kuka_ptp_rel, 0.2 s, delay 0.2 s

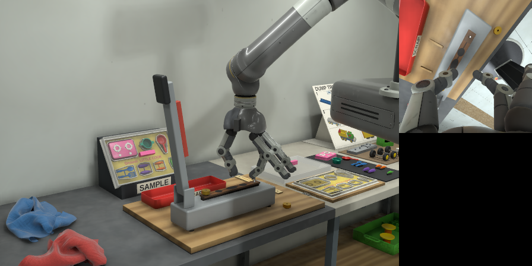R joints 17 65 54 115 117 -57 52, 474 222 149, 0 0 -100, -66 -75 0, 33, tips 0 -29 176, 30 125 157, 0 27 178, -30 125 157. Torso joints 951. Camera -691 689 543, 93 -27 -23, -28 -96 1

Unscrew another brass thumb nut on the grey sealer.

PTP_REL {A1 -6.52, A2 -0.67, A3 -2.34, A4 -3.69, A5 4.14, A6 0.86, A7 15.48}
GRIP(33.2)
